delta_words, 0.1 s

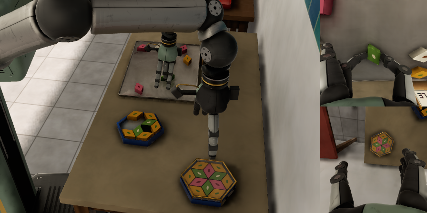R 123 649 665, 0 100 0, -3 0 100, 126, tips 0 -75 145, 23 74 147, 0 74 147, -23 74 147. L 35 910 1260, -1 100 -2, 25 2 97, 28, tips 0 24 145, 23 -94 137, 0 -21 146, -23 -89 140. Base. Camera 1741, 0 65 76, 100 0 0

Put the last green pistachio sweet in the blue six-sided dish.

R right 0 tipaway 0 L up 6 close 15t500495499i500501501m500508498r500496497
